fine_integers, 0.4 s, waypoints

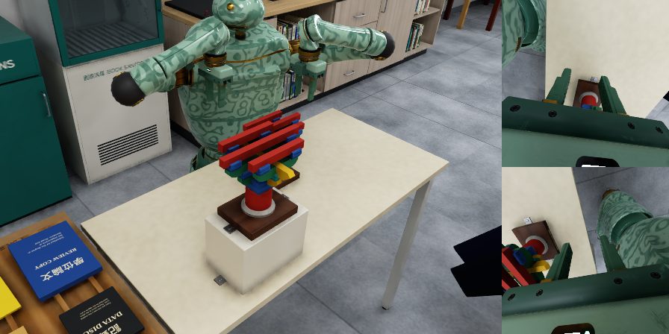R 327 -155 1019, 1 0 -100, -95 -32 -1, 45. L 375 134 1017, 0 0 -100, 95 33 0, 45. Base. Camera 1509 -569 1642, -74 34 -57, 40 92 3
32729,-15506,101895,-25502,18277,-82,4490,37490,13398,101689,18222,25580,-78,4490,0,0,0

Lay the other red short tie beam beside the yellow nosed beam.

32500,-15631,101683,-25557,18302,-21,4490,37505,13391,101687,18224,25586,-64,4490,-8,9,-1
